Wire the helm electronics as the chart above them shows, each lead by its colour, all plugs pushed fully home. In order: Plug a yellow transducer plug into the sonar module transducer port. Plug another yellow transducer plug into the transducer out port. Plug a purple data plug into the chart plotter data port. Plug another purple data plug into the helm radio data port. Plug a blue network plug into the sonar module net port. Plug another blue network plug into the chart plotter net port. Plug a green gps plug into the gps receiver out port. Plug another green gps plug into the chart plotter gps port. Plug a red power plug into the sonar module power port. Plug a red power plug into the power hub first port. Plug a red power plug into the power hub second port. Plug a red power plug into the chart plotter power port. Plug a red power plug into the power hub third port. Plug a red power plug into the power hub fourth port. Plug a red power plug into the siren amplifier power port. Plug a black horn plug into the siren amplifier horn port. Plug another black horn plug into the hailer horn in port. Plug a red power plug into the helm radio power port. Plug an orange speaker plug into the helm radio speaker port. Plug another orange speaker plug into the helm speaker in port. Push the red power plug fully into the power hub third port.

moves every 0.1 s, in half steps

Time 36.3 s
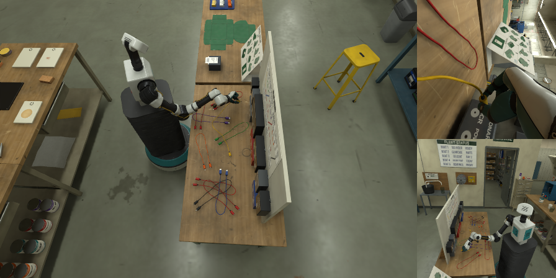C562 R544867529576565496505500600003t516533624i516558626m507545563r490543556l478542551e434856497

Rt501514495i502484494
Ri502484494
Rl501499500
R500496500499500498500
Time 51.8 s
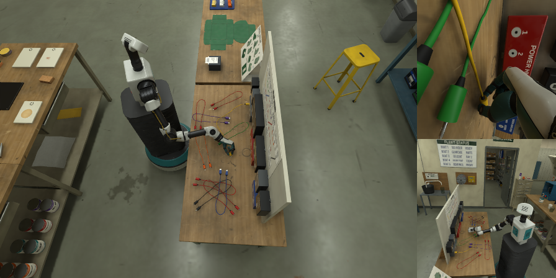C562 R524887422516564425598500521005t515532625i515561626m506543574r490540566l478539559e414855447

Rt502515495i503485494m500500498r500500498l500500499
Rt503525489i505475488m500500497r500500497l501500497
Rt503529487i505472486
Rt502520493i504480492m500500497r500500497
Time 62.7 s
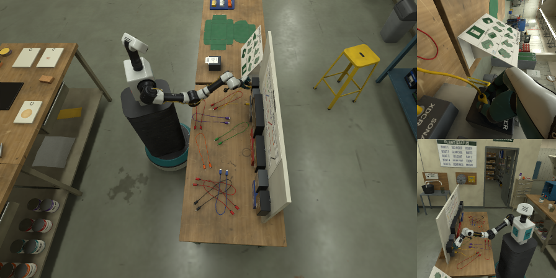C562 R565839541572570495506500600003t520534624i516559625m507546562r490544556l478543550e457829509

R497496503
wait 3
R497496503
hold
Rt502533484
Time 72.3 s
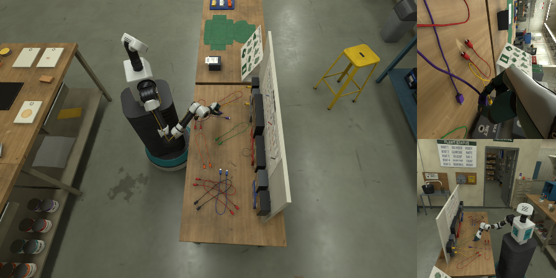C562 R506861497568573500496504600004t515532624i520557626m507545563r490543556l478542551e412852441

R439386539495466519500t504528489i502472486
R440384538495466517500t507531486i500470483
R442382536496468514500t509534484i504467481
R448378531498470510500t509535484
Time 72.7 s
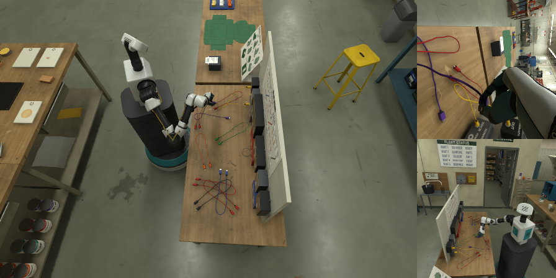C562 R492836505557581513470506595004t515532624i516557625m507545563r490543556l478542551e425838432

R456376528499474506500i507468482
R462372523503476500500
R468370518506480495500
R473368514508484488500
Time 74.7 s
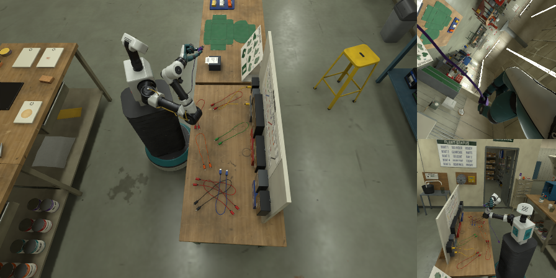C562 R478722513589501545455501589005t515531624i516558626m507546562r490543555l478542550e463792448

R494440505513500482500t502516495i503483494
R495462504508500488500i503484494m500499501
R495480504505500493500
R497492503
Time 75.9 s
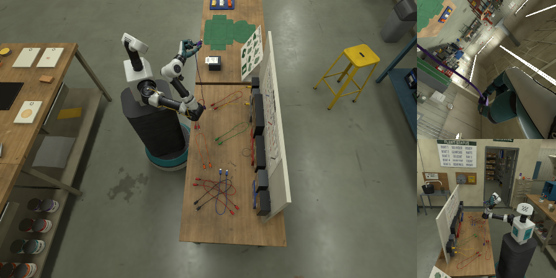C562 R477715513589492545455500589005t515532624i516558626m507545563r490543555l478542550e465790453

hold
hold
hold
hold
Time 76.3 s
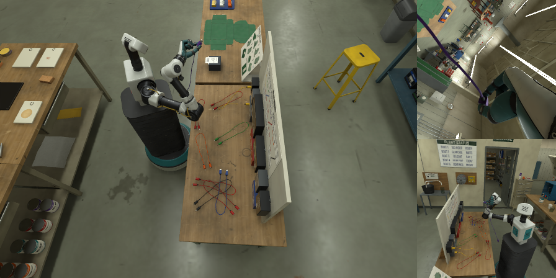C562 R477715513589492545455500589005t515532624i516558626m507545563r490543555l478542550e465790453

hold
hold
hold
hold
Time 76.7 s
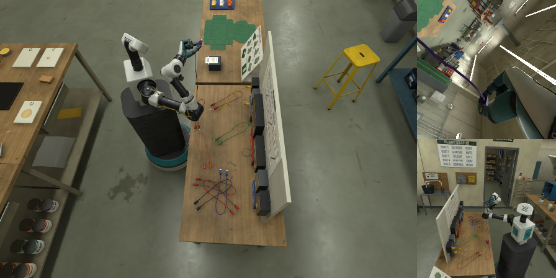C562 R477715513589492545455500589005t515532624i516558626m507545563r490543555l478542550e465790453

hold
hold
hold
hold
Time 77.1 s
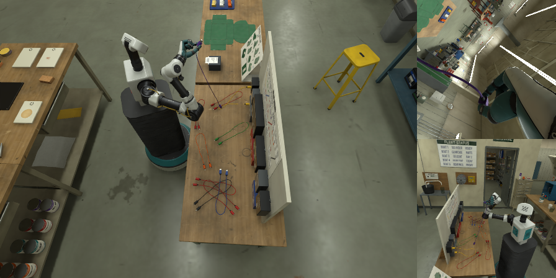C562 R477715513589492545455500589005t515532624i516558626m507545563r490543555l478542550e465790453

hold
hold
hold
hold
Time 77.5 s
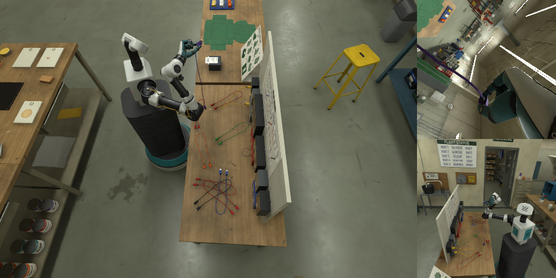C562 R477715513589492545455500589005t515532624i516558626m507545563r490543555l478542550e465790453

Rt503517495
hold
hold
hold
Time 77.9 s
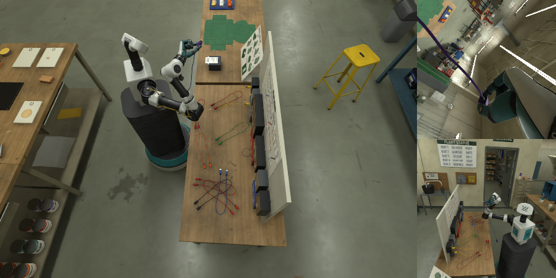C562 R477715513589492545455500589004t516532624i516558626m507545563r490543555l478542550e465790453

hold
hold
hold
hold
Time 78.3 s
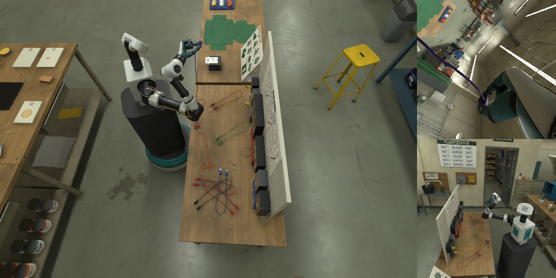C562 R477715513589492545455500589004t516532624i516558626m507545563r490543555l478542550e465790453

hold
hold
hold
hold
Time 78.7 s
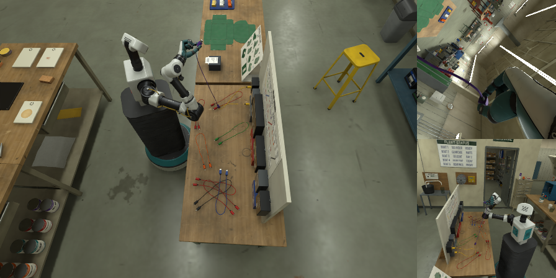C562 R477715513589492545455500589004t516532624i516558626m507545563r490543555l478542550e465790453

hold
hold
hold
hold
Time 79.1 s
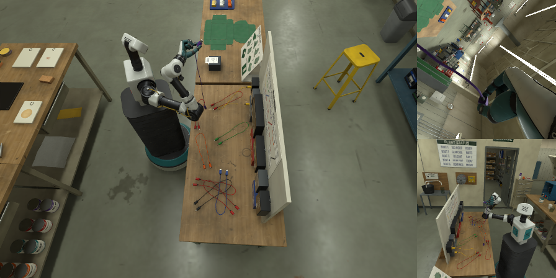C562 R477715513589492545455500589004t516532624i516558626m507545563r490543555l478542550e465790453

hold
hold
hold
hold
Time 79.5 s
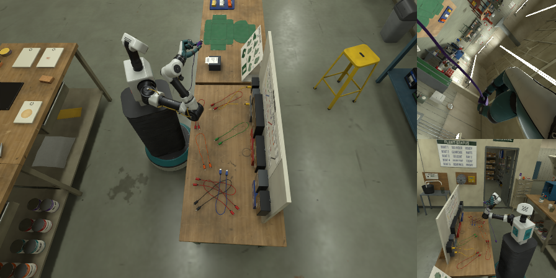C562 R477715513589492545455500589004t516532624i516558626m507545563r490543555l478542550e465790453

hold
hold
hold
hold
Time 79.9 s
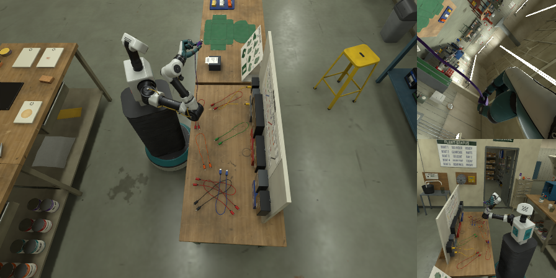C562 R477715513589492545455500589004t516532624i516558626m507545563r490543555l478542550e465790453

hold
hold
hold
hold
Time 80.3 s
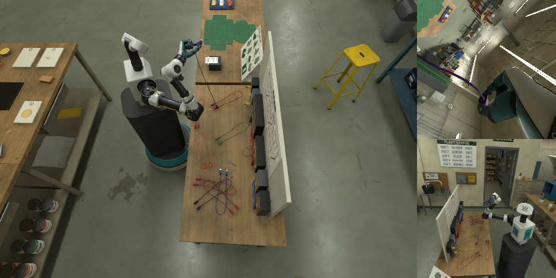C562 R477715513589492545455500589004t516532624i516558626m507545563r490543555l478542550e465790453

hold
hold
hold
hold
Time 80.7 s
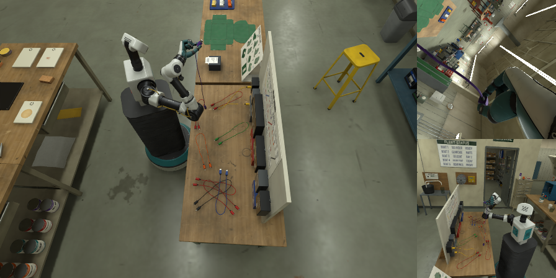C562 R477715513589492545455500589004t516532624i516558626m507545563r490543555l478542550e465790453

hold
hold
hold
hold
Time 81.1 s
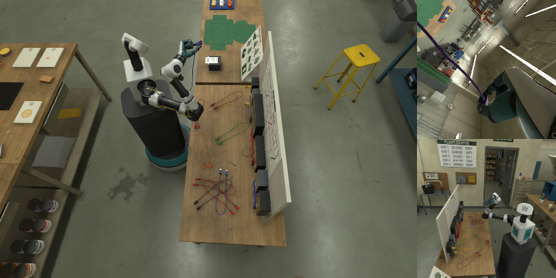C562 R477715513589492545455500589004t516532624i516558626m507545563r490543555l478542550e465790453

hold
hold
hold
hold
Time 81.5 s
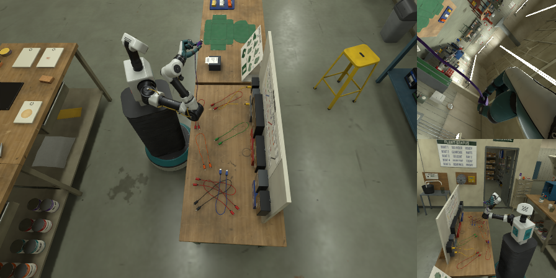C562 R477715513589492545455500589004t516532624i516558626m507545563r490543555l478542550e465790453

hold
R524496498499506498500
R553498496499510498500
R579500493500514500500
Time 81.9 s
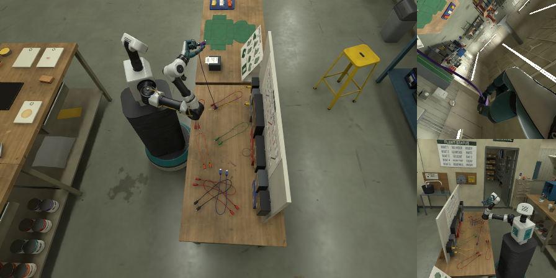C562 R482715512590491542458500591004t516532624i516558626m507545563r490543555l478542550e466791456

R586500492502516499500
R591500491502518499500t502518494i502482493r500500501
R592500490502520499500t503522492i504478491
R591498489502520499500t503525490i505475489
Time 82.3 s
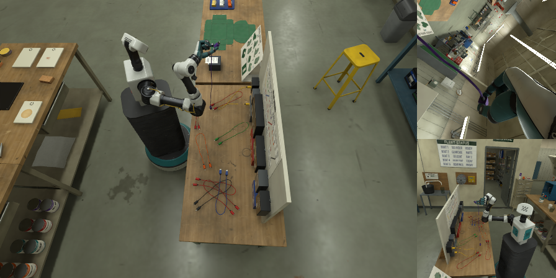C562 R501716510594491531468499595004t516532624i516558626m507545563r490543556l478542550e469795465

R589498490502520499500t504529488i506472486
R589500490502520499500t504532486i507469484
R591500491500522500500t504534484i507466481
R589500490500522500500
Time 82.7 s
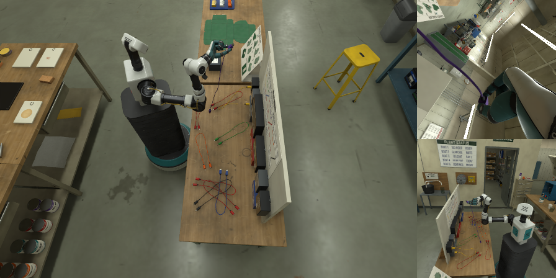C562 R523717506598491517483499599003t516533624i516558626m507545563r490543556l478542550e471796475

R588498491499522498500
R589500490499524498500
R588502491499524498500
R579514493498522501500
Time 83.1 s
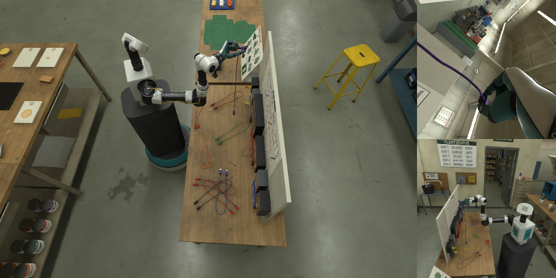C562 R539718504600491503496500600003t516533624i516558626m507545563r490543556l478542550e472794484

R565528494498520501500
R539550497
R516564497500506497500
R502556499t503527488i505472486m500501499r500500499
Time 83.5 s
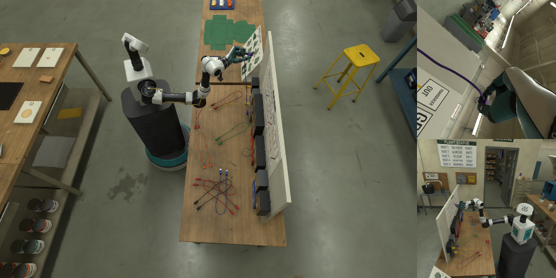C562 R549730502599491494506500600003t516533624i516558626m507545563r490543556l478542550e471801486

R497534500t502519493i504480491
R495518504t501515495i502483493
R495512504
R497510503t504515495i496483493
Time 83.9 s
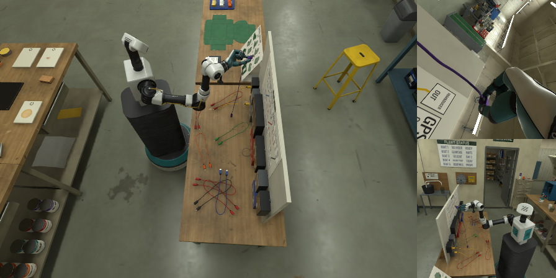C562 R549734502599490494506500600005t514532624i516558626m507546562r490543555l478542550e470807485

R497510503t505516495i503484494
R497512503
R497510503
R497510503
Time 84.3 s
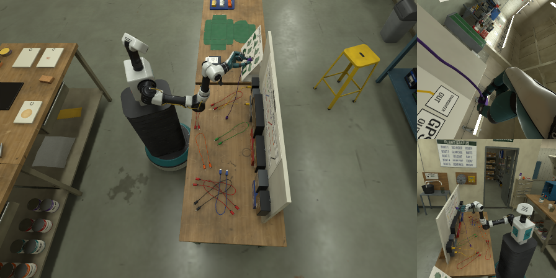C562 R549737502599491494506500600005t517532624i517558626m507546562r490543555l478542550e469810484

R497510503
R497508503
R496504501
hold
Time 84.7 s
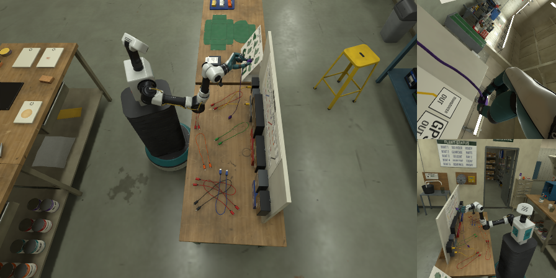C562 R549739502599491494506500600005t517532624i517558626m507546562r490543555l478542550e468812483

hold
hold
hold
hold
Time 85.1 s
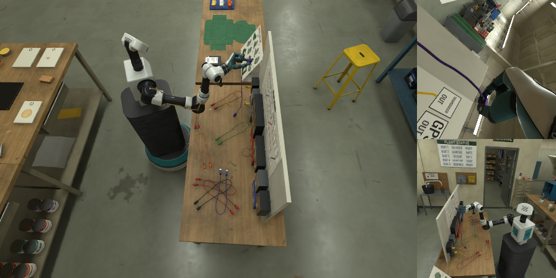C562 R549739502599491494506500600005t517532624i517558626m507546562r490543555l478542550e468812483

R497496500
hold
hold
hold
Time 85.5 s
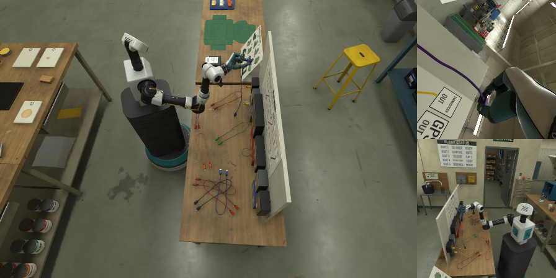C562 R549739502599491494506500600005t517532624i517558626m507546562r490543555l478542550e468812483

hold
hold
hold
R470506478494498512500
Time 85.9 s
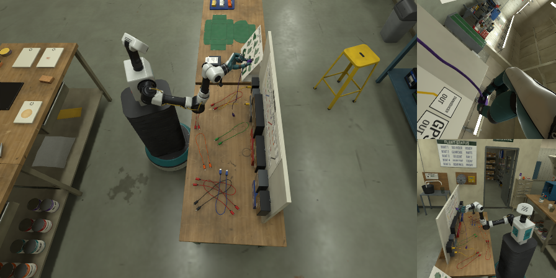C562 R549739502599491495506500600005t517532624i517558626m507546562r490543555l478542550e468812483

R441518452490494526500
R417528428488492536500t502518494i502482493m500499501
R411536420486492540500t502522492i502478491
R408540417482494545500t503525490i503475488
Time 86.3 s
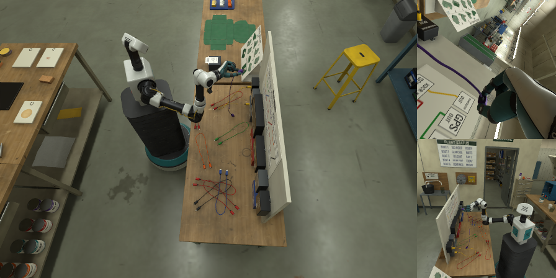C562 R534747488599514499500510599004t516532624i523557626m507545563r490543555l478542550e465809463

R411542420482496548500t503528488i501471485
R418548420482498548500t506531486i499469482
R428556419483500549500t508534484i504466481
R441566417484500551500
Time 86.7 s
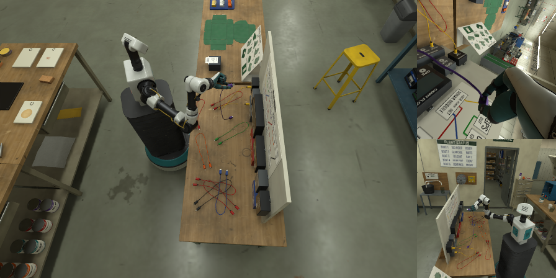C562 R518759471589545496494521598003t515532624i516557626m507545563r490543555l478542550e455802438

R454574414487500551500
R471580416491502546500i507467482
R486586416493502542500
R503590421497504538500
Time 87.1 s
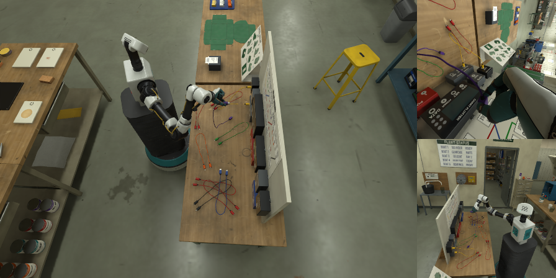C562 R513775456574567492489525596003t518532624i516557625m507545563r490543555l478542550e440798422

R517594425501504533500
R533598435504506525500
R543600445507506515500
R553602457511510504500
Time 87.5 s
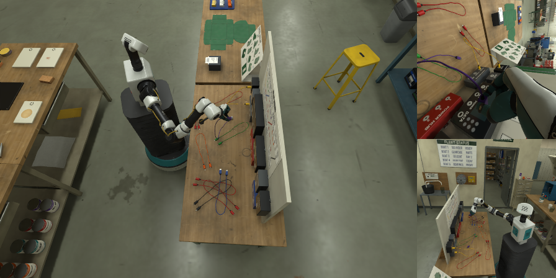C562 R518796442560580492488519597003t519532624i516557625m507545563r490543555l478542550e433799417

R559602471515512496500t502534484
R564604487516512487500
R565606501518514481500
R564608516518516475500
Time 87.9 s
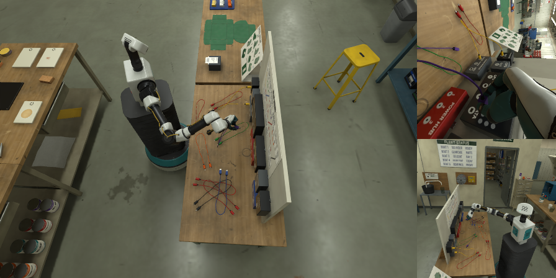C562 R533820438565575495499508600003t518532624i516557625m507545563r490543555l478542550e429803416

R560604524517516473500
R556588525514512476500
R551566518512508480500t501534484
R546540512
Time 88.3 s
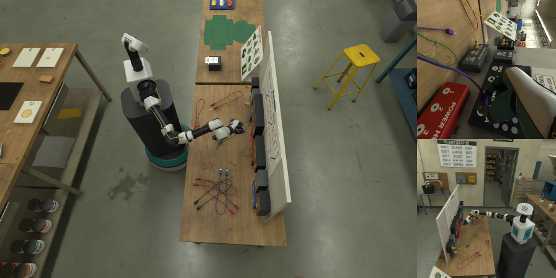C562 R543835441575567496506498600003t518532624i516557625m507545563r490543555l478542550e429815420

R541522506503502495500t500531486i506469484
R534508504t501532485i507468483
R521504504t501531486i506469484
R510498502t500523491i504476489m500501499
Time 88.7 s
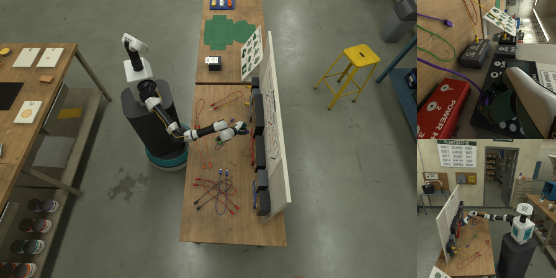C562 R550839442576565497507497600003t516532624i516558626m507545563r490543555l478542550e437822428

Rt500515495i503484494
hold
hold
R497496503
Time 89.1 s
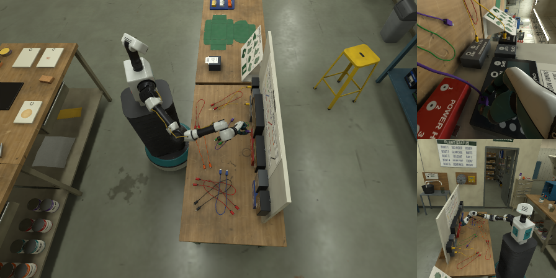C562 R551839442576565497507497600005t514532624i517558626m507546562r490543555l478542550e437822429

hold
R500496503500502500500
R504496502503504503500
R508496501505504503500
R508498501t503517495m500499501
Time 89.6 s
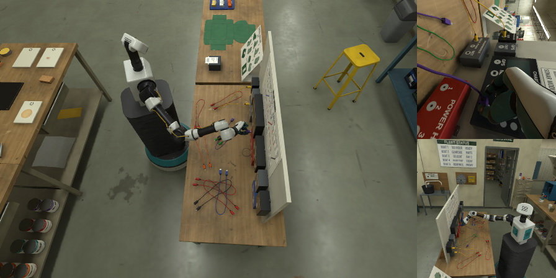C562 R552839442575566496509495599005t514532624i517558626m507546562r490543555l478542550e439822430

R507498502
R504496502
R504494502
R504496502500500500500
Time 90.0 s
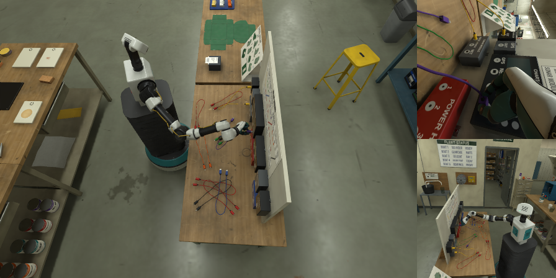C562 R554840442575566497509494599004t515532624i517558626m507545563r490543555l478542550e441823432

R506496501
R504496502
R504494502t504517495
R506494501t504517494
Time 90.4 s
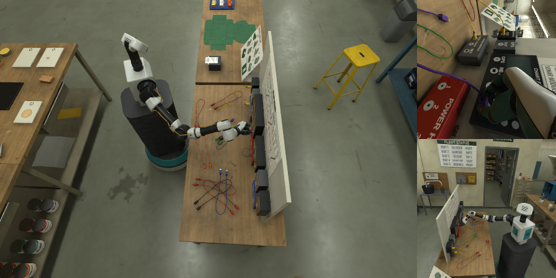C562 R555840442575567497509494599004t516532624i517558626m507545563r490543555l478542550e443822434

R506496501t504521492i503480491
R507496499t503525490i504476489
R507496499t503528489i504473487
R508496501t502530487i504469484
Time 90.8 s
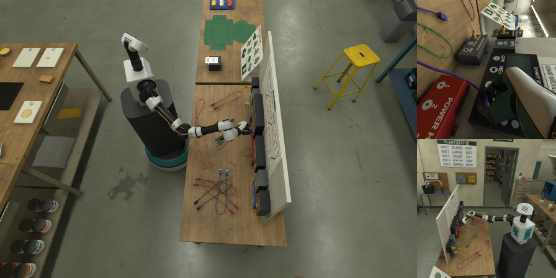C562 R556840442574567497509494599004t517532624i516558625m507545563r490543555l478542550e445822436

R510496500500502500500t504534484i507467482
R498496501500500500500
R496498501t503534484i507466481
R497498500
